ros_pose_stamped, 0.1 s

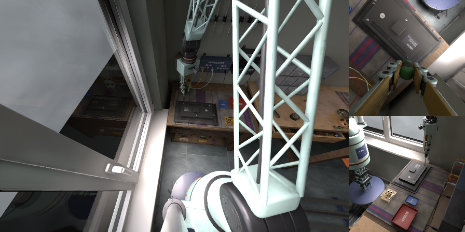R 713 194 242, 0 0 -100, -60 80 0, 30. Camera 49 217 882, 54 5 -84, 9 -100 0
pose: {position: {x: 0.7129, y: 0.1941, z: 0.2417}, orientation: {x: 0.314, y: -0.949, z: 0.000, w: 0.002}}
gripper: {position: 0.0305}

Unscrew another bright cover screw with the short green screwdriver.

pose: {position: {x: 0.7129, y: 0.1931, z: 0.2397}, orientation: {x: 0.466, y: -0.885, z: 0.001, w: -0.002}}
gripper: {position: 0.0004}
